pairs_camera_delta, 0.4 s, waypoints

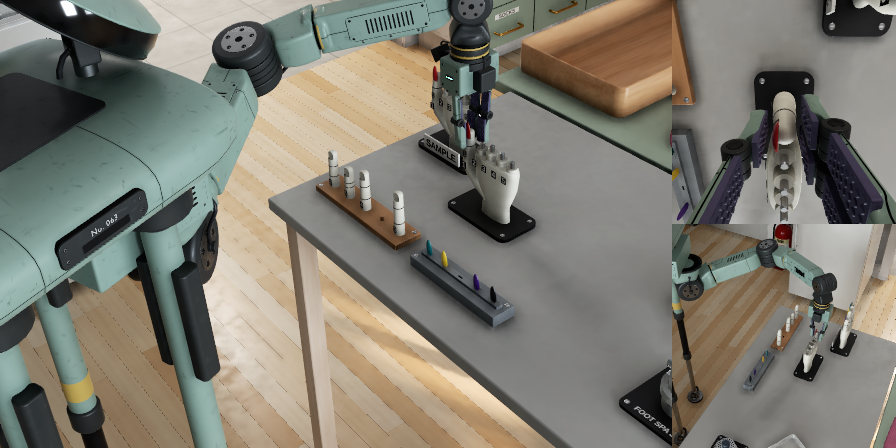R 226 -154 1703, 8 81 59, 82 -39 43, 26. Base. Camera 1034, -7 -81 -59

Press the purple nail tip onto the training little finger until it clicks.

position x=-4 y=-33 z=-46 rotation rx=+0.0 ry=-0.1 rz=+0.1 | base forward=+0 left=+0 turn_left=+0.0
